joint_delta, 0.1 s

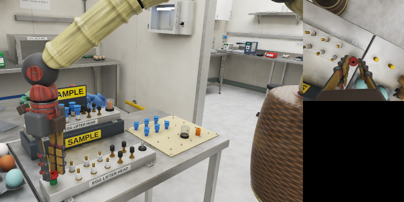R joints -58 62 19 48 0 51 -154, 439 662 928, -1 -1 -100, -53 85 0, 27. Torso joints 411. Base. Camera -159 793 1319, 75 -59 -31, -60 -80 5

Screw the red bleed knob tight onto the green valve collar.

R500500500500501500779473 B500500500
